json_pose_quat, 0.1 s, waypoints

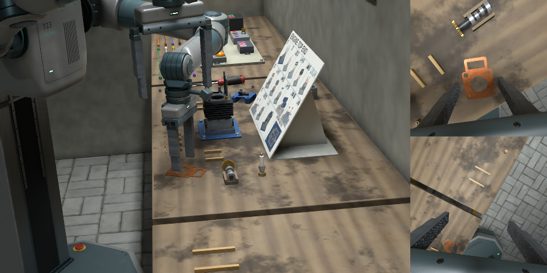R 732 -406 348, 0 1 -100, -64 -77 0, 128. L 561 -93 36, 0 0 -100, 8 -100 0, 83. Base. Camera 1372 -1529 734, -43 83 -36, 90 44 -6
{"right": {"position": [0.732, -0.406, 0.348], "rotation": [0.003, -0.940, 0.342, 0.001], "gripper": 0.128}, "left": {"position": [0.561, -0.093, 0.036], "rotation": [0.001, -0.999, -0.042, 0.001], "gripper": 0.083}, "base": [0.000, 0.000, 0.000]}

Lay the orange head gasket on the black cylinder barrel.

{"right": {"rotation": [0.001, -0.941, 0.338, 0.001]}, "left": {"position": [0.561, -0.092, 0.014]}}
